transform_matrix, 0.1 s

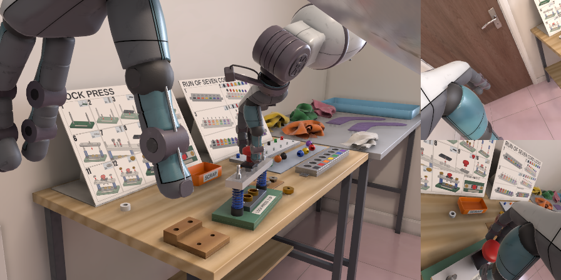R 711 -177 150, -1 -1 -100, 58 -81 1, 47, tips 21 25 153, 34 93 155, 9 92 155. L 598 429 306, 0 0 -100, -100 0 0, 119, tips 22 14 152, 30 -130 154, 6 -130 154. Base. Camera 396 625 387, 45 -86 -24, -88 -47 2
right matrix: 0.813 0.582 -0.005 0.711 0.582 -0.813 -0.010 -0.177 -0.010 0.005 -1.000 0.150; gripper: 0.047; thumb: 0.021 0.025 0.153; index: 0.034 0.093 0.155; middle: 0.009 0.092 0.155
left matrix: 0.001 -1.000 0.000 0.598 -1.000 -0.001 -0.002 0.429 0.002 0.000 -1.000 0.306; gripper: 0.119; thumb: 0.022 0.014 0.152; index: 0.030 -0.130 0.154; middle: 0.006 -0.130 0.154
base: 0.000 0.000 0.000

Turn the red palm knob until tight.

right matrix: 0.445 0.896 0.006 0.710 0.896 -0.445 0.000 -0.177 0.002 0.005 -1.000 0.150; gripper: 0.048; thumb: 0.021 0.024 0.153; index: 0.034 0.092 0.154; middle: 0.009 0.094 0.154
left matrix: 0.001 -1.000 -0.001 0.598 -1.000 -0.001 0.000 0.428 0.000 0.001 -1.000 0.306
